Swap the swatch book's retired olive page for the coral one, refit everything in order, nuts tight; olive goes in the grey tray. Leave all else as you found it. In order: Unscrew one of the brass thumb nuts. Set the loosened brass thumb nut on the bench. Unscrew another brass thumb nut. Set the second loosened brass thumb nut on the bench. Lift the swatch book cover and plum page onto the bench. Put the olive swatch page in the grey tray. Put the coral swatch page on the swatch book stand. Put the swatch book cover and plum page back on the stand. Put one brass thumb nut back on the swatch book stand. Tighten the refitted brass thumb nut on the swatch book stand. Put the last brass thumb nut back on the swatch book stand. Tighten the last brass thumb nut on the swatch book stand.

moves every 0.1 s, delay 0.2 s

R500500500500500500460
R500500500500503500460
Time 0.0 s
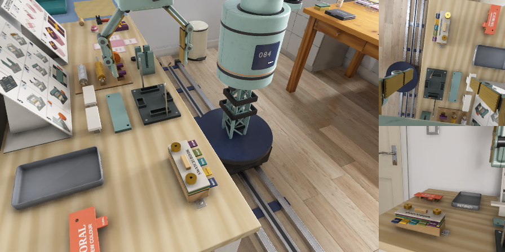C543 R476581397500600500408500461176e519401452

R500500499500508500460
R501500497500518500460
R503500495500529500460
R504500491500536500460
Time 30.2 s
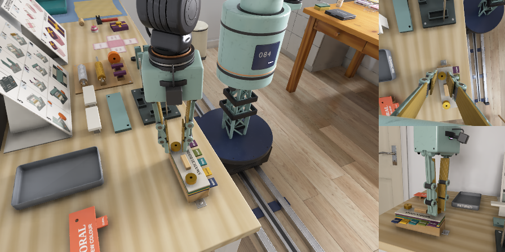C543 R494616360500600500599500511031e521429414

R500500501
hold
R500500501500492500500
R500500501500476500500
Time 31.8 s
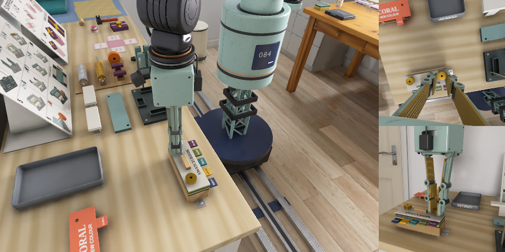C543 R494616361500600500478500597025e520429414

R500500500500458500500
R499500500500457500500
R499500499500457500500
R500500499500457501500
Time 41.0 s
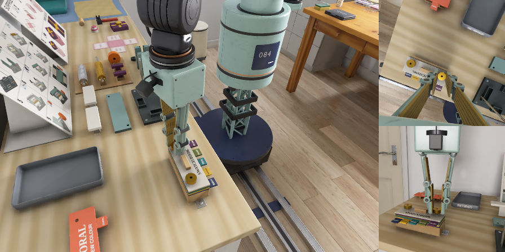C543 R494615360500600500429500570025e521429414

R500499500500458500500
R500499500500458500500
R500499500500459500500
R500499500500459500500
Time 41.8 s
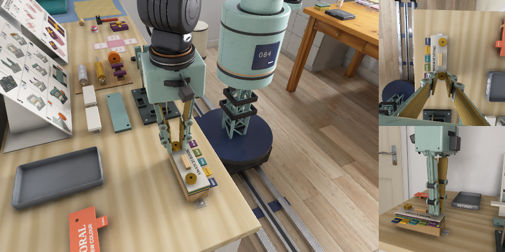C543 R494615361500600500409500459025e521429414

R500499500500459500500
R500499500500459500500
R500499500500459500500
R500499500500458500500
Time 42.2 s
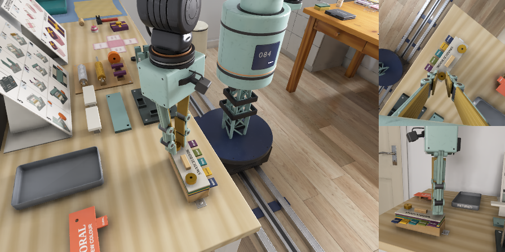C543 R494615361500600500448500414025e521429414

R500499500500458500500
R500499500500460500500
R500498500500474500500
R500497500500489500500
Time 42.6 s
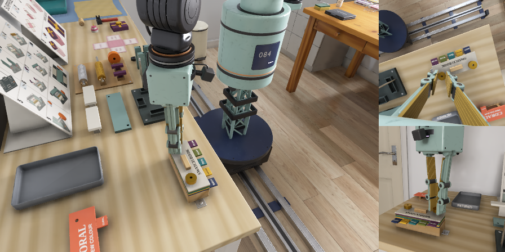C543 R494615360500600500505500400025e521429414

hold
R500499500
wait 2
R500493500
R500486500
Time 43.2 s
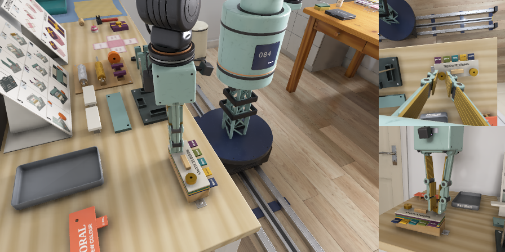C543 R494614360500600500515500401025e521428415

R500483500
R500487500500501500500
R498493501501505500500
R495496502500511500500
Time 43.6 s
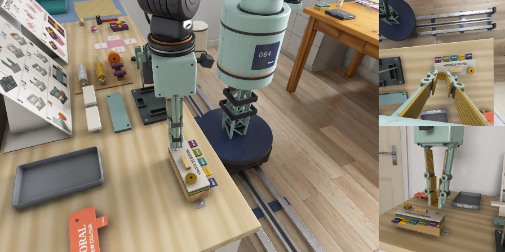C543 R494609360500600500515500401025e522425418

R486500505500523500500
R477500509500535500500
R468500512500542500500
R464501513500544500500
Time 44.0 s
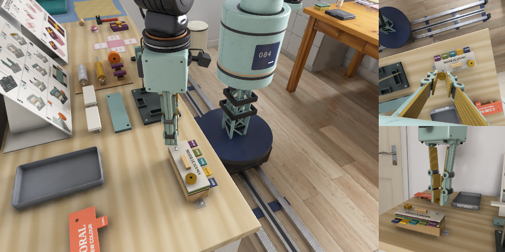C543 R489608362500600500483500401025e519424420

R465505513500543500500
R471511512500540501500
R482523507500529502500
R491533503501518502500
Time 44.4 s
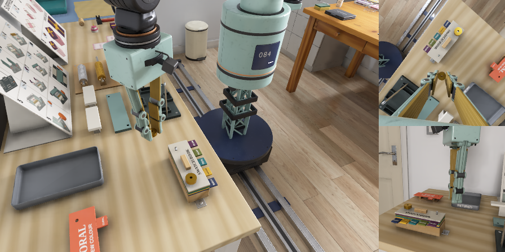C543 R475610367501600500429501429025e509427423

R497538501
R500534501500502501500
R501526500
R500519500
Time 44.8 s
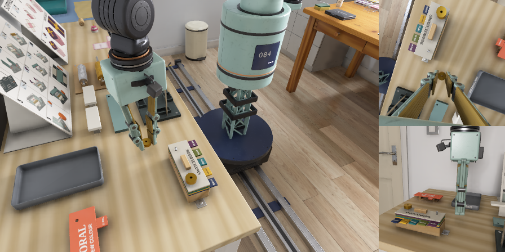C543 R472624368500600501419501442025e504437416

R500511500
R500505500500500500513
hold
hold
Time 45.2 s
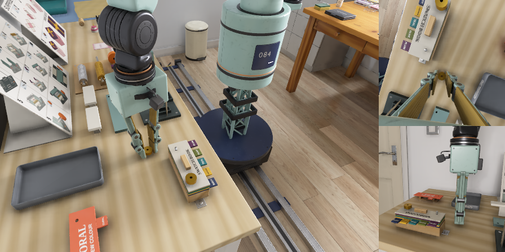C543 R472629368500600500419500442025e503440414

hold
hold
hold
R500495500
R500488500
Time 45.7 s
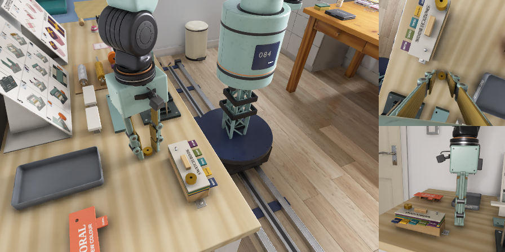C543 R472629368500600500419500442038e503440414

R500473500
R500462500500501500495
R501458500500504500500
R502463499500509499500
